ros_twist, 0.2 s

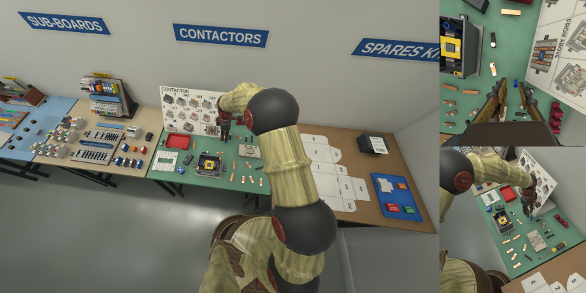R 514 423 102, -1 0 -100, 86 51 -1, 28. Camera 37 225 929, 43 20 -88, 43 -90 0

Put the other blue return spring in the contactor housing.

twist: {linear: {x: 0.037, y: -0.007, z: -0.041}, angular: {x: -0.01, y: 0.00, z: -0.02}}
gripper: {position: 0.028}
